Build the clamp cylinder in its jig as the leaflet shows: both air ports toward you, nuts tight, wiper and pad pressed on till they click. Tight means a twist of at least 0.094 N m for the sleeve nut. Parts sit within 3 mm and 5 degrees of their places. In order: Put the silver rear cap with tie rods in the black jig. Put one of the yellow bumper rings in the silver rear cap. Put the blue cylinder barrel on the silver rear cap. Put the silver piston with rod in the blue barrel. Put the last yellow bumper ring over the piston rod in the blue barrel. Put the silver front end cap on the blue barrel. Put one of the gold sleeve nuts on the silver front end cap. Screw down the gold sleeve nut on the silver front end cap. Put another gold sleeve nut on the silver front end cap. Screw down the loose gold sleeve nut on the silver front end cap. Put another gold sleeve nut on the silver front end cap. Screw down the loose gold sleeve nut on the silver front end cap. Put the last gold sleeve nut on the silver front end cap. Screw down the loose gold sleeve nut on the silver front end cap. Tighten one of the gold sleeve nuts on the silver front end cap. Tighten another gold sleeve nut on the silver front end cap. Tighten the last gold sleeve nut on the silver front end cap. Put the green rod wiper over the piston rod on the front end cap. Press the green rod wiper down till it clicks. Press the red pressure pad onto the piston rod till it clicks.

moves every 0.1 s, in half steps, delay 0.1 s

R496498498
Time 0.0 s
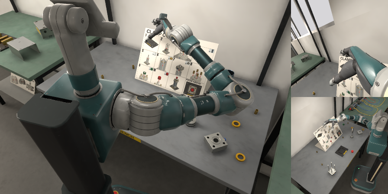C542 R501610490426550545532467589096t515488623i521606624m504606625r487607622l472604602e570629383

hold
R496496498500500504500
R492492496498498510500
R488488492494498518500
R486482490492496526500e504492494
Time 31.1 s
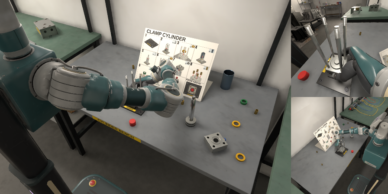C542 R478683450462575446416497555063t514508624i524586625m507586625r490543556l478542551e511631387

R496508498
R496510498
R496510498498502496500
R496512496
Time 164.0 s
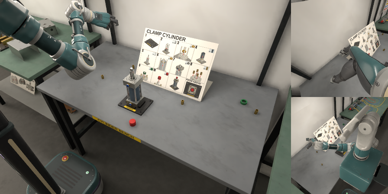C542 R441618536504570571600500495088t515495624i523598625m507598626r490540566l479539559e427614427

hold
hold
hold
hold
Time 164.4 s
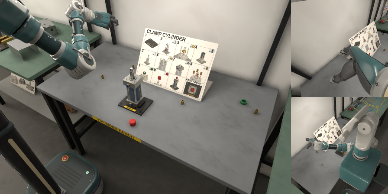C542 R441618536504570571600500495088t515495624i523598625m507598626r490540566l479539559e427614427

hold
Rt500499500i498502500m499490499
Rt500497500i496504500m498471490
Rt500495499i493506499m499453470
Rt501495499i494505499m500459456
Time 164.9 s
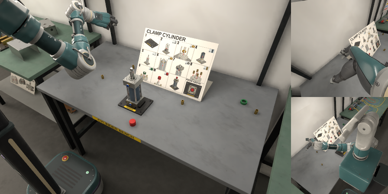C542 R441618536504570571600500495078t515491624i519603625m504565613r490540566l479539559e427614427

hold
Rm501494484
Rt500499500m501498493
Rm500500495
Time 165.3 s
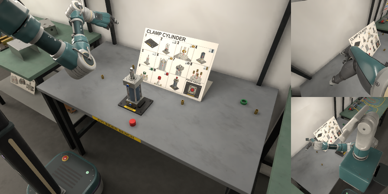C542 R441618537504570571600500495071t515488623i516604624m506543578r490540566l479539559e427614427

R498498500498498500500t500503501i500496501m500500496
R502500500494494500500t500509501i500491501
R508502498488488500500t500513501i500488500
R516508498480480500500t500512500
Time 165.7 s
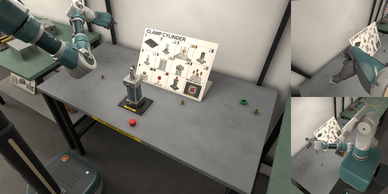C542 R441618536501573568600500499056t515497625i515593627m506543574r490540566l479539559e429613427

R522514498470472498500t500511500i500497498
R528524500462464495500t499513500i499494499
R530532500458458493500t500513500i500489500
R530538500456456489500t500511500i500487500
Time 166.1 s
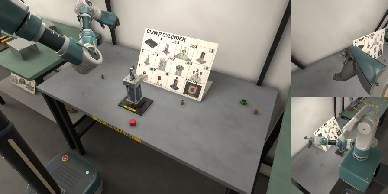C542 R446622536491585551598499519039t515510624i515586625m506543574r490540566l479539559e435609427

R528542498456456485500t500510500i500488500
R528546498458456481500t500503500i500495500
R528550500460456479500t500497500i500499500e528464520
R528554500460456475500t500501500i500498500
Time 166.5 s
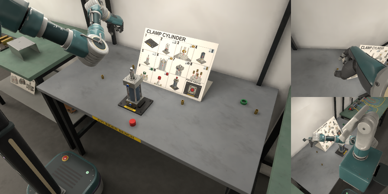C542 R453633535491598517586499551025t515519625i515574625m506543574r490540566l479539559e443599431

R526558498462456473500t500507499i500493499m500500499
R522562498466456471500t500501500i499500500m500501500
R522568498469456467500t500502500i500499500m500501500
R522576496471456464500t501511498i501490498m500500499r500500498l500500499
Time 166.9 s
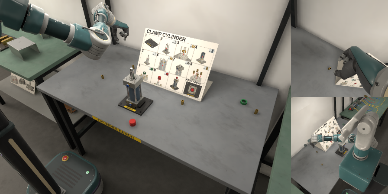C542 R459646534510599492566500575022t515521624i515572625m506544574r490540566l479539559e444596436

R522584496475456464500t500501500i500499500m500500501r499500500l500499500
R520594496479458466500m500500501r500500501
R518600494485462468500m500500501r500500501l500500501
R512598494488470472500e474516518
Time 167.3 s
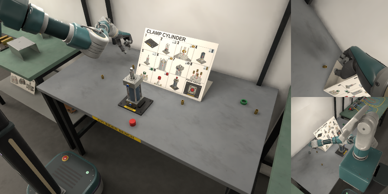C542 R465662533534593483544500590018t515524624i515570625m506544574r490540566l479539559e442597438

R506584496492480480500i500501500
R504558498496488488500
R500538498500494494500
R498516498
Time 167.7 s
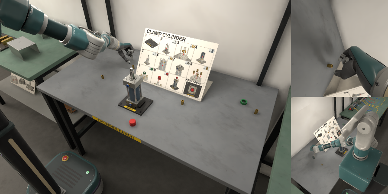C542 R467677533547587483532500595020t515522624i515571625m506544574r490540566l479539560e437600442

hold
hold
hold
R500504498500498500500
R504510496500496500500
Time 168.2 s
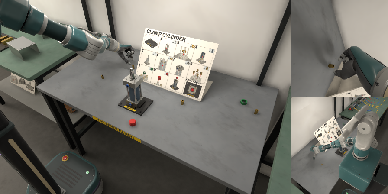C542 R467679533548586485532499595020t515522624i515571625m506544574r490540566l479539560e436601442

R508522492500494500500
R510528490500492500500
R510532492
R508528494500496500500
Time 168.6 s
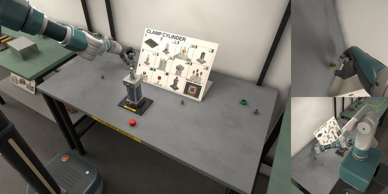C542 R469683532548587486528500596020t515522624i515571625m506544574r490540566l479539560e435602442

R504518496
R502510498
hold
hold
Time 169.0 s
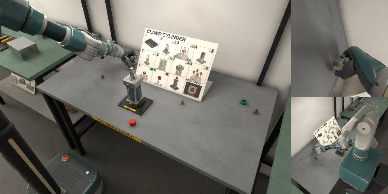C542 R471688531548587487527500596020t515522624i515571625m506544574r490540566l479539560e433602443

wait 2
Rt500503500i500498500
Rt500505500i500496500
Rt500505500
Rt500504500i500496500
